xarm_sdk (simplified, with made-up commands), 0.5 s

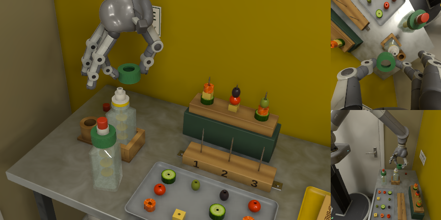R 665 48 1086, 0 0 -100, -77 64 0, 45, tips 0 -35 175, 30 94 176, 0 33 177, -30 94 176. Base. Camera 58 -377 1500, 71 38 -59, 49 -87 2
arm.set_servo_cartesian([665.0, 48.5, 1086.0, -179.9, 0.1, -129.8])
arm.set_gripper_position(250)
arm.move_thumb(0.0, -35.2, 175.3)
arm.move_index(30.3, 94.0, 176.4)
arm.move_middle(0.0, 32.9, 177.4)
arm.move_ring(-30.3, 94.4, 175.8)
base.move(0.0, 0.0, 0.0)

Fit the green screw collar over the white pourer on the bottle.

arm.set_servo_cartesian([634.3, 54.4, 1066.9, -179.9, 0.1, -129.8])
arm.set_gripper_position(169)
arm.move_thumb(0.0, -15.2, 169.3)
arm.move_middle(0.0, 1.2, 166.5)
arm.move_ring(-30.3, 94.5, 175.8)
base.move(-0.2, 0.0, 0.0)
